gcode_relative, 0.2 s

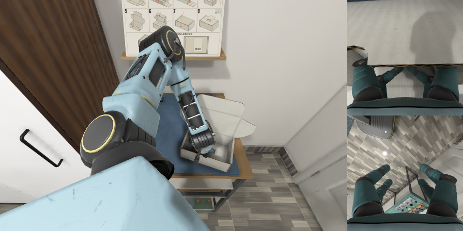R 370 -211 319, 7 2 -100, 96 28 7, 59, tips 18 -37 131, 19 38 131, -19 38 131, -19 -37 131. L 395 357 46, 39 32 -87, -63 78 0, 66, tips 18 42 131, 19 -40 131, -19 -11 126, -19 12 126. Base. Head 63 46. Camera 90 72 651, 31 62 -72, 89 -46 0

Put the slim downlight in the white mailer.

T1 G91 G1 X-0.3 Y-0.1 Z0.1 A0.0 B0.0 C0.0 S58.9
T2 G91 G1 X0.1 Y-1.0 Z-1.0 A0.0 B0.0 C0.0 S51.3
